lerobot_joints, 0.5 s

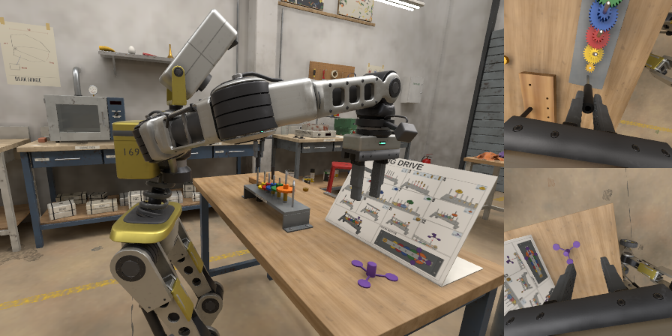R joints 110 51 -99 80 -79 99 -83, 499 -322 246, 0 0 -100, -93 -37 0, 43. L joints 129 80 -113 125 -76 99 -24, 324 327 214, 0 0 -100, -93 -37 0, 17. Torso joints 404. Base. Camera 232 -822 407, 5 97 -22, 100 -5 2
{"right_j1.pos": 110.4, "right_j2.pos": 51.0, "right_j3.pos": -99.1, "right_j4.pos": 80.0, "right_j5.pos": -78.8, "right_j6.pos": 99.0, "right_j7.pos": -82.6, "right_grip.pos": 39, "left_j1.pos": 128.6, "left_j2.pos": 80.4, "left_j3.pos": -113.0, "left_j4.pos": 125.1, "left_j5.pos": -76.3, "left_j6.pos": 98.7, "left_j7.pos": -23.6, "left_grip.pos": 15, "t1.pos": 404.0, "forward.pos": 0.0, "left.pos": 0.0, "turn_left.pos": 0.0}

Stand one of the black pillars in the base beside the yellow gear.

{"right_j1.pos": 110.4, "right_j2.pos": 51.0, "right_j3.pos": -99.1, "right_j4.pos": 80.0, "right_j5.pos": -78.8, "right_j6.pos": 99.0, "right_j7.pos": -82.6, "right_grip.pos": 39, "left_j1.pos": 121.9, "left_j2.pos": 82.1, "left_j3.pos": -116.0, "left_j4.pos": 127.4, "left_j5.pos": -83.4, "left_j6.pos": 91.9, "left_j7.pos": -23.7, "left_grip.pos": 0, "t1.pos": 404.0, "forward.pos": 0.0, "left.pos": 0.0, "turn_left.pos": 0.0}
